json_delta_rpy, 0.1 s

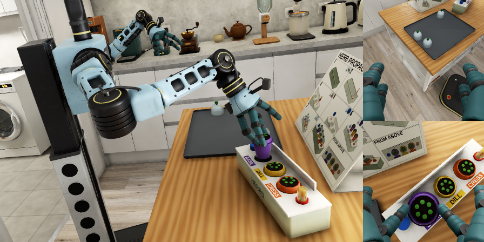R 494 -486 1006, 39 -36 -85, -68 -74 0, 112, tips 19 -80 124, 19 79 125, -19 29 132, -19 -29 133. L 406 321 1139, 36 -65 -66, -86 -51 3, 112, tips 19 66 131, 19 -66 131, -19 -66 131, -19 66 131. Camera 160 -1163 1385, 15 91 -39, 96 -22 -15

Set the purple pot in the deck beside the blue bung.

{"right": {"position": {"x": 0.2, "y": 0.2, "z": -2.3}, "rotation": {"roll": 0.0, "pitch": 0.0, "yaw": 0.2}}}
